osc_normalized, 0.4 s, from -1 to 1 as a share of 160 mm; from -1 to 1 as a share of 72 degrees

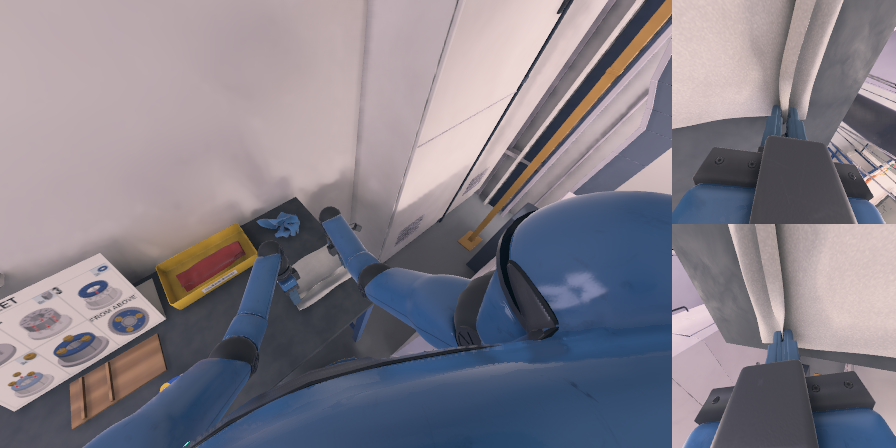R 478 -229 23, -42 -11 -90, 87 23 -44, 3. L 422 -5 24, -42 -11 -90, -87 -23 43, 11. Base. Camera 98 -28 888, 54 -22 -81, -38 -92 0

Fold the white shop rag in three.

[0.000, 0.000, 0.000, 0.000, 0.000, 0.000, 0.19, 0.000, 0.000, 0.000, 0.000, 0.000, 0.000, 0.17, 0.000, 0.000, 0.000]
